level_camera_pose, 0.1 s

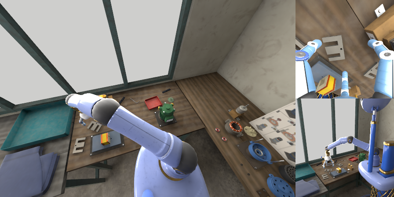R -405 689 340, -1 100 5, 81 -2 58, 127, tips 0 -72 146, 62 36 147, -62 36 146. Base. Camera 755, 0 79 61, 100 0 0
R399672335499600505581498558127t500500500i500500500m500500500 B500500500

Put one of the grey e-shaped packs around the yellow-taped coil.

R399675335499600501594500534127
